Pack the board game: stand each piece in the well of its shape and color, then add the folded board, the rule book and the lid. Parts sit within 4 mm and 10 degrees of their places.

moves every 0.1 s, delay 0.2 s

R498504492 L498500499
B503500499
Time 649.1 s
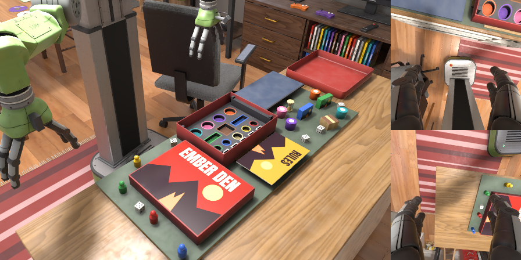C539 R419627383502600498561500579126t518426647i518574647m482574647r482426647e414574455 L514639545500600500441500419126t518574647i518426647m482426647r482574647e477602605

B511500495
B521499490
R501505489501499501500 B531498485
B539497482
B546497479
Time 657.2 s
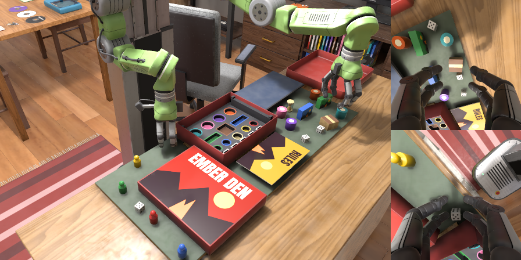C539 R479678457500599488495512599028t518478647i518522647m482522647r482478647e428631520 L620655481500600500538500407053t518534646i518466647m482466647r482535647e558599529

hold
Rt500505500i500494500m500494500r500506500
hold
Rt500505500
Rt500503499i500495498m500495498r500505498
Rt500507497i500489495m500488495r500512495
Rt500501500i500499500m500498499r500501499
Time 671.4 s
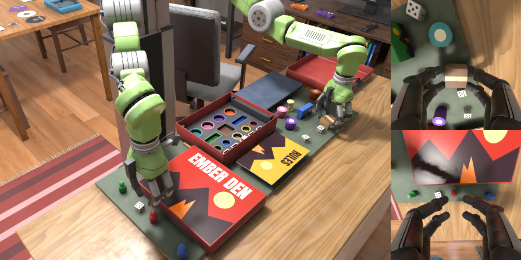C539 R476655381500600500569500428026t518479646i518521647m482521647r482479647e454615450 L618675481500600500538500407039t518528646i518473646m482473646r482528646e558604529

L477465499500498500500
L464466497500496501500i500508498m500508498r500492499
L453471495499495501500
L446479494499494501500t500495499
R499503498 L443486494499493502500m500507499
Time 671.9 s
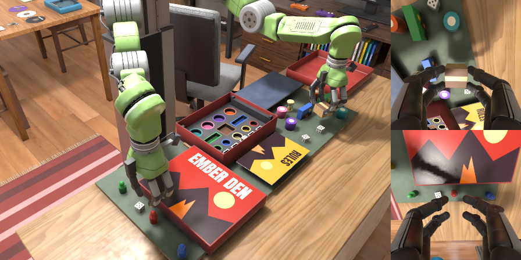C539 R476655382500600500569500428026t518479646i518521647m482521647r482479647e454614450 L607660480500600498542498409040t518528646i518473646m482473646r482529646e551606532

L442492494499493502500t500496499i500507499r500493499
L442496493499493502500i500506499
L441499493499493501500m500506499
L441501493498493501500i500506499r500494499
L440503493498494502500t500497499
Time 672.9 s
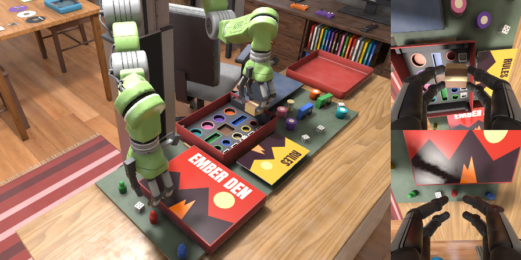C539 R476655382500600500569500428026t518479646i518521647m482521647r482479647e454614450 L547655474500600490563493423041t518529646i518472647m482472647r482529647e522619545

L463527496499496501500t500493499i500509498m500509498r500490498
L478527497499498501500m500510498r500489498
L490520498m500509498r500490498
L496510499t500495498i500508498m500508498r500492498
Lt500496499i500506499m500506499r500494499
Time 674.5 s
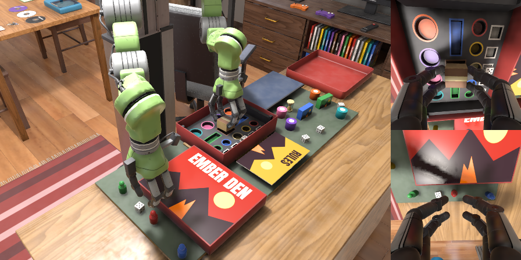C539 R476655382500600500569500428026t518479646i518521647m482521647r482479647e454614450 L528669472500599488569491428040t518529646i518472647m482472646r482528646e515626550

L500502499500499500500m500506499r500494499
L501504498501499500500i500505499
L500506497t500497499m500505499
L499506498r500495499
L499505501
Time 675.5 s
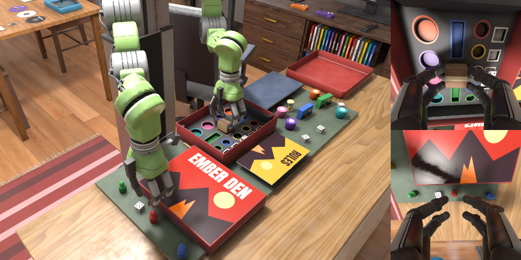C539 R476655382500600500569500428026t518479646i518521647m482521647r482479647e454614450 L528671473500600491569493428040t518529646i518473646m482473647r482529646e515626550

L499509496505500499500m500509498
L499506497t500495498i500508498m500508498r500492498
L499504498501500500500t500496499i500506499m500507499r500493499
Lt500497499i500505499m500505499r500495499
Lt500496499i500506499m500506499r500494499
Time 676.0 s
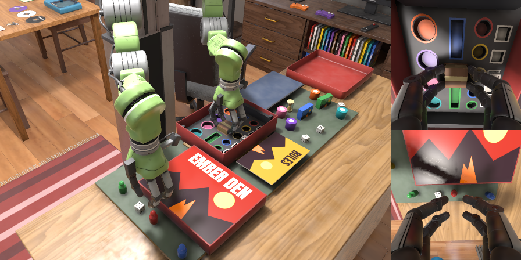C539 R476655381500600500569500428026t518479646i518521647m482521647r482479647e454614450 L528674472500600500570500428040t518528646i518473646m482473647r482528646e516624544

Lm500508498r500493498
Lt500495499i500507498
Lt500498499i500504499m500504499r500496499
Lt500501500i500501500m500500501r500500501
Li500499500m500499500r500501500
Lt500502500i500498500m500498500r500502500
Lt500502500i500498500m500498500r500502500
Lt500503500i500497500m500497500r500503500
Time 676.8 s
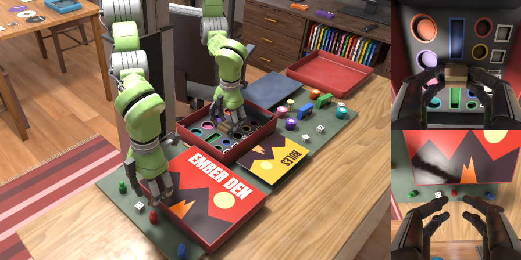C539 R476655382500600500569500428026t518479646i518521647m482521647r482479647e454614450 L528674472500600500570500428042t518530646i518471647m482471647r482529647e516624543

Lt500505500i500494500m500494500r500506500
hold
L499498500
L500492499500499500500
L506486498500495500500
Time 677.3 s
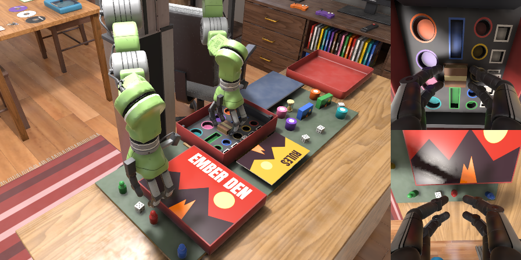C539 R476655382500600500569500428026t518479646i518521647m482521647r482479647e454614450 L528674471500600500570500428053t518534646i518466647m482466647r482534647e516624543

L516480497501490500500
L527478496501484500500
L539480495501478499500
L546486495501474499500
L549490494501472499500
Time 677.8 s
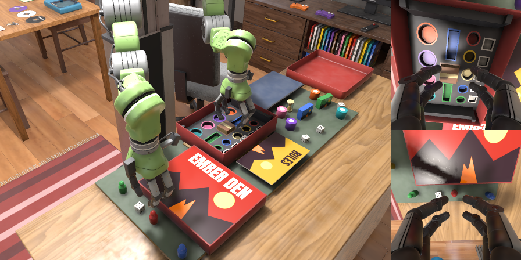C539 R476655382500600500569500428026t518479646i518521647m482521647r482479647e454614450 L535666471500600500579500439055t518535646i518464647m482464647r482536647e518621541

L550494494502471500500
L551496494502471499500
L551498494501471499500
L550500494501471499500
L550503494501471499500
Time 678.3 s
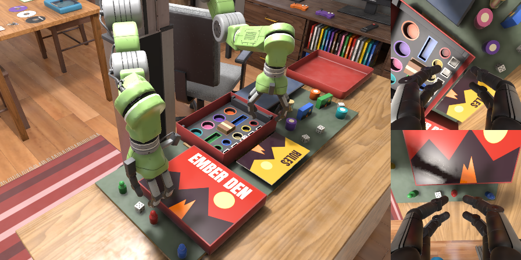C539 R476655382500600500569500428026t518479646i518521647m482521647r482479647e454615450 L562660468500600503599501486055t518535646i518464647m482464647r482536647e529616531

L549508494501472499500
L540514495500476499500
L525519497500485500500
L511517498500493499500
L503510499499497499500
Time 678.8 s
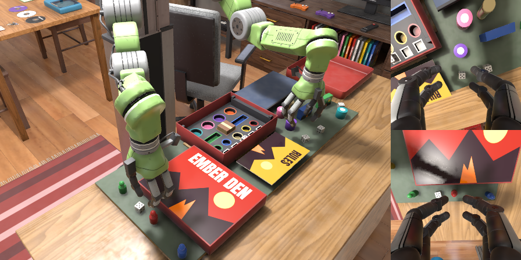C539 R476655381500600500569500428026t518479646i518521647m482521647r482479647e454615450 L588663465497600505593501536055t518535646i518464647m482464647r482536647e544609523

L499504499
hold
hold
hold
L499508499500501499500t500495501i500506500m500506500r500495500
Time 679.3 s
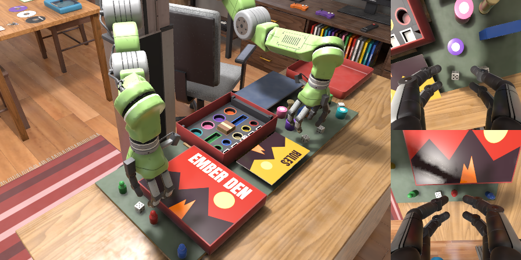C539 R476655382500600500569500428026t518479646i518521647m482521647r482479647e454615450 L591668465497600504591501543055t518535646i518464647m482464647r482536647e546609522

L498514500500502499500t500489501i500511500m500512500r500489500
L498516500500502500500t500489500i500512500m500513499r500488500
L498514499500502500500t500499500i500502500m500503500r500498500
L498513499t500491497i500513496m500514496r500487496
L498512500t500497500i500502500m500502500r500498500
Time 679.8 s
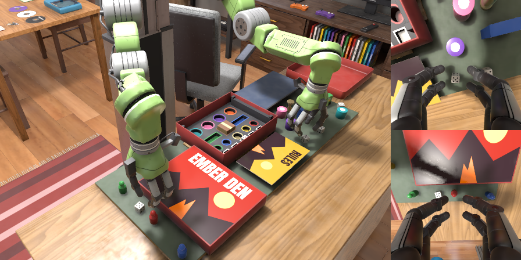C539 R476655382500600500569500428026t518479646i518521647m482521647r482479647e454615450 L591672465498600505591500540038t518527647i518473647m482473647r482528647e545609522

L499509500t500494499i500509498m500509498r500491498
L499506500t500486495i500520493m500520492r500480493
L499504500t500499500i500502500m500502500r500498500
L499503500t500503501i500494502m500493502r500505502
L499503500t500509504m500491503r500507503
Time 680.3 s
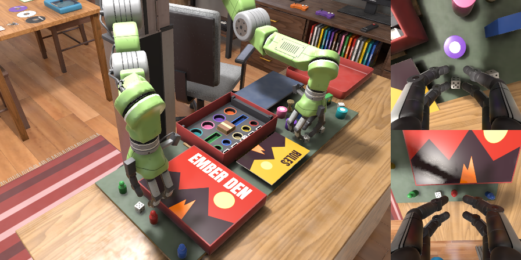C539 R476655382500600500569500428026t518479646i518521647m482521647r482479647e454615450 L591677465498600505592500539019t518519645i518484644m482484644r482517644e545610522

hold
Li500497501m500498501r500502501
hold
Lm500501500r500499500
hold
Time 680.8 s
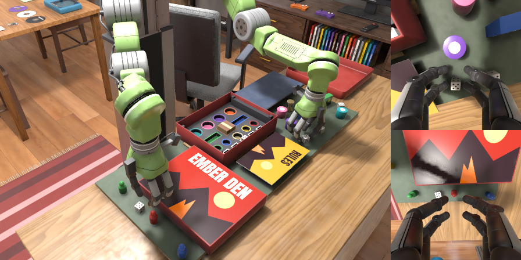C539 R476655381500600500569500428026t518479646i518521647m482521647r482479647e454615450 L591678465498600505592500540029t518522647i518478646m482477647r482523647e545610522

L498500500
L498499500
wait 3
L500501499t500494500i500505500m500506500r500495500
hold
Li500505500r500495500
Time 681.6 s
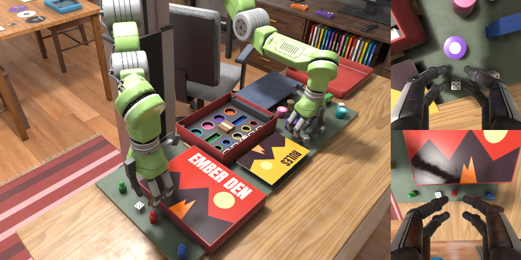C539 R476655382500600500569500428026t518479646i518521647m482521647r482479647e454615450 L591678465498600505592500539029t518523647i518478646m482478647r482522647e545610523

Lt500496499i500504499m500505499r500496499
Lt500499500i500502500m500502500r500498500
hold
hold
L499499500
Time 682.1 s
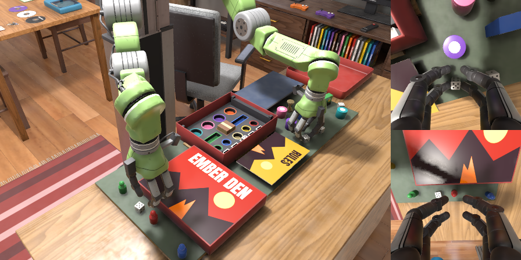C539 R476655382500600500569500428026t518479646i518521647m482521647r482479647e454615450 L591678465498600505592500540016t518516647i518484646m482483647r482517647e545610522

L498494500m500502499r500498499
L497487500
L493477501500499498500r500497499
L488469502500497497500m500502499
L476468505500495495500
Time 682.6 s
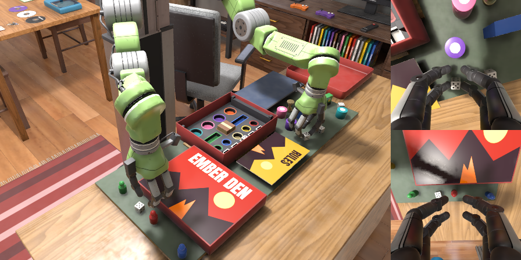C539 R476655381500600500569500428026t518479646i518521647m482521647r482479647e454615450 L591675465498600505592500540016t518516647i518484646m482483647r482517647e545610523

L465470508500492493500
L455477510500490491500r500497499
L451484510500488490500m500503499
L449492511501487489500
L450500511502487489500r500497499
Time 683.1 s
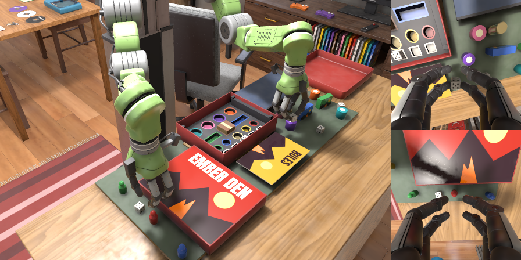C539 R476655382500600500569500428026t518479646i518521647m482521647r482479647e454615450 L575658469511599503585489551016t518516647i518484646m482483647r482517647e534616530

L458517509502489491500
L468532506501492494500
L482536503501495497500r500496499
L492529501m500504499
L497519500
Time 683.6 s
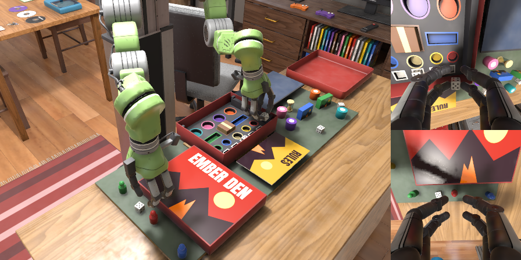C539 R476655382500600500569500428026t518479646i518521647m482521647r482479647e454614450 L554665474526596507571476566016t518516647i518484646m482483647r482517647e520624539

L498509500500500500500
hold
hold
L499501499
hold
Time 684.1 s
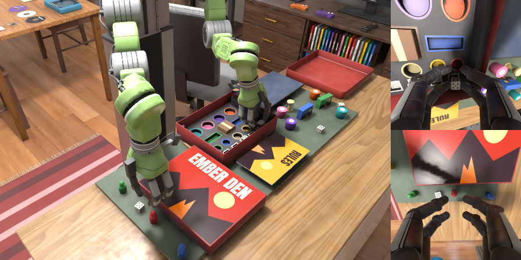C539 R476655382500600500569500428026t518479646i518521647m482521647r482479647e454615450 L554672475526596508570475567016t518516647i518484646m482483647r482516647e519626540

hold
L499503498500500499500m500505499
L499505498499500498500r500496499
L498506498
L498506499m500505498
L497504500
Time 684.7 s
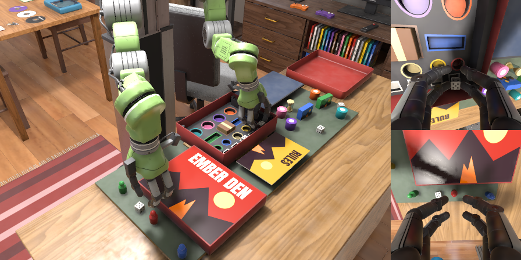C539 R476655382500600500569500428026t518479646i518521647m482521647r482479647e454614450 L554673474527596507570475567016t518516647i518484646m482484647r482516647e518626541

L497502500501500501500
L498501498505498505500
L501501496508497508500r500495498
L502502496508497508500
L502502497506498506500
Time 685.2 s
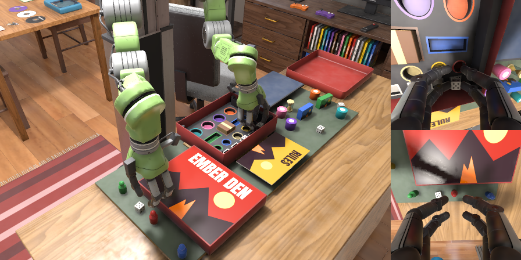C539 R476655382500600500569500428026t518479646i518521647m482521647r482479647e454615450 L553674474527596509570475567016t518516647i518484646m482484647r482517647e519626539

L500501498503499504500
L500501499501499502500
L499501499
Lr500494498
Lr500494499
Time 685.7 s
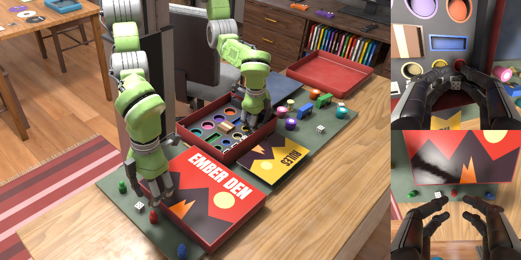C539 R476655381500600500569500428026t518479646i518521647m482521647r482479647e454615450 L554674473515597520570476567016t518516647i518484646m482484647r482517647e522622532

L499501499
hold
Lr500494498
hold
hold
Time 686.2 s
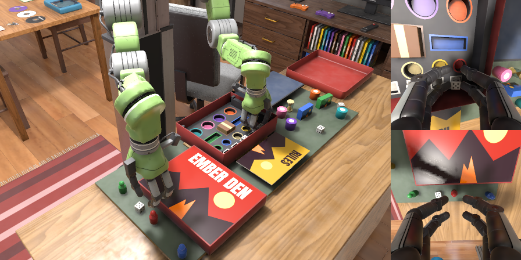C539 R476655381500600500569500428026t518479646i518521647m482521647r482479647e454615450 L554674473515597520570476567016t518516647i518484646m482484647r482516647e522622532

hold
hold
hold
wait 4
Lr500494497
hold
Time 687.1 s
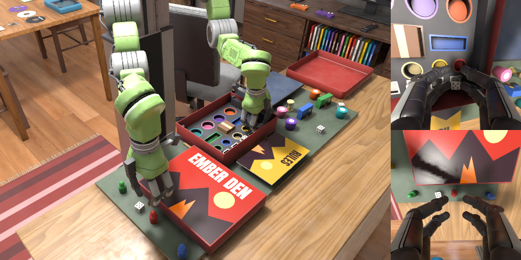C539 R476655382500600500569500428026t518479646i518521647m482521647r482479647e454615450 L554674473515597520570476567016t518516647i518484646m482484647r482516647e522622532

hold
Lt500505500i500495500m500500499r500500498
L498501498t500506500i500494500m500497499r500503499
Lm500497499r500504499
Lm500496499r500504500
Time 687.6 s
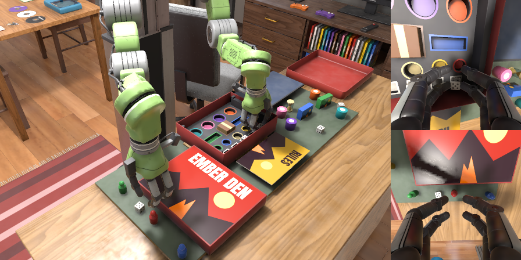C539 R476655382500600500569500428026t518479646i518521647m482521647r482479647e454615450 L554674473515597520570476567020t518518647i518482646m482483646r482516645e522622532

Lm500497500r500504501
Lm500497501
Lr500502501
hold
L499499500r500501501
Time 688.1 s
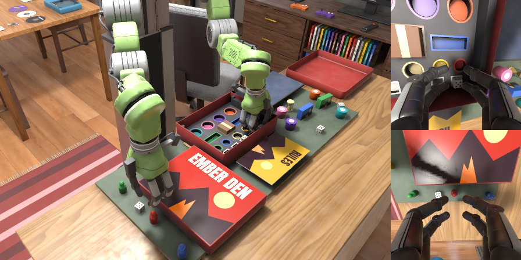C539 R476655382500600500569500428026t518479646i518521647m482521647r482479647e454615450 L554674473515597520570476567028t518522647i518478647m482479646r482521646e522622532

L500496500r500502501
L500493500
L500492499r500501500
L499494499r500499500
L499498500501500500500r500499500
hold
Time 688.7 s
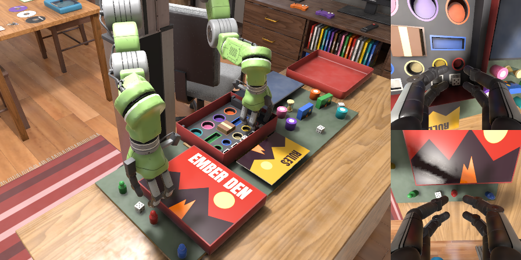C539 R476655382500600500569500428026t518479646i518521647m482521647r482479647e454615450 L554671473515597519570476567028t518522647i518478647m482478647r482523647e522621532

L499501499
hold
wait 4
L499502498
hold
hold
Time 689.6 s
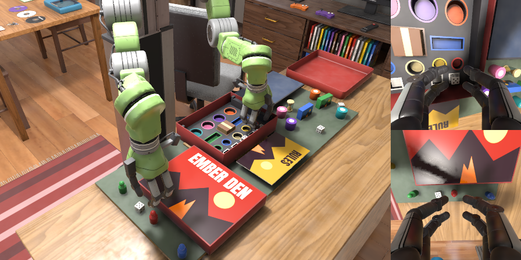C539 R476655382500600500569500428026t518479646i518521647m482521647r482479647e454615450 L554670473515597520570475567028t518522647i518478647m482478647r482522647e522621531

hold
L501486500
L506473500499500500500
Re507503506 L522474500498501502500e516485507
L540483502497503504500e524487505
L552492503496503505500e531493506
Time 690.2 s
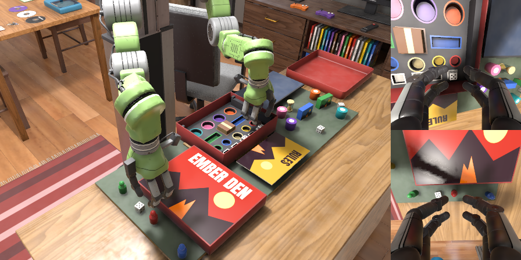C539 R476655381500600500569500428026t518479646i518521647m482521647r482479647e454614450 L555664473515597519570476567028t518522647i518478647m482478647r482522647e523619531

L556499503495503506500
L556503503495503506500
L555504504495503505500
L554507504495503505500
L552510504495503505500
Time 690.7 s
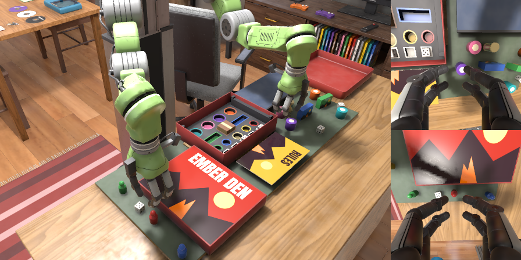C539 R476655382500600500569500428026t518479646i518521647m482521647r482479647e454615450 L581660475505599512575488565028t518522647i518478647m482478647r482522647e536613529

L541513503496503503500
L527515502497502502500
L512512500
L503505500
L499501500499500499500
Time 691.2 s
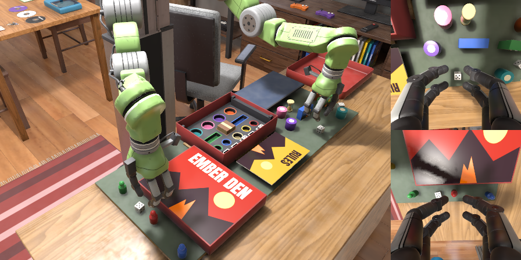C539 R476655382500600500569500428026t518479646i518521647m482521647r482479647e454615450 L605666476497600505579499561028t518522647i518478647m482478647r482522647e552607527

hold
hold
hold
hold
hold
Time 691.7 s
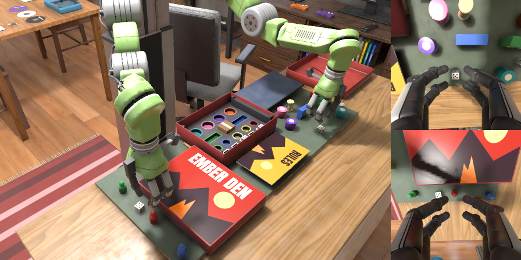C539 R476655382500600500569500428026t518479646i518521647m482521647r482479647e454615450 L607667476497600504579500561028t518522647i518478647m482478647r482522647e552607527

hold
hold
L498500501
L498500501
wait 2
L498509500500499500500
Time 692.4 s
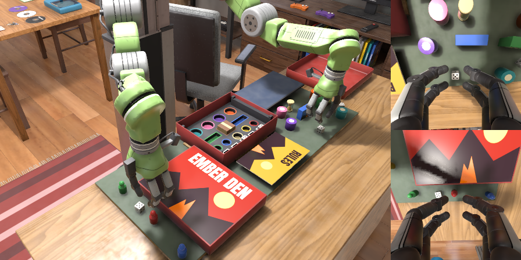C539 R476655382500600500569500428026t518479646i518521647m482521647r482479647e454615450 L606668476497600504579500561028t518522647i518478647m482478647r482522647e552608527

L497517500500498500500
L497520500501498500500
L498517500500498500500
L498512500
L498509501
